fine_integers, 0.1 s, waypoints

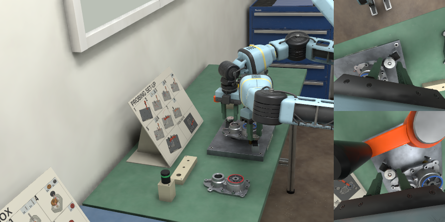R 624 -138 87, 0 0 -100, -99 14 0, 40. L 491 2 87, 0 0 -100, 50 86 0, 40. Base. Camera 181 1522 902, 37 -83 -41, -93 -37 -8
62421,-13771,8659,-20618,23657,34,4000,49091,185,8718,8208,30312,-52,3971,0,0,0

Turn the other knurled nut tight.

62306,-13754,8713,-20759,23542,47,4278,49039,262,8727,8037,30368,-37,3971,82,-27,-1
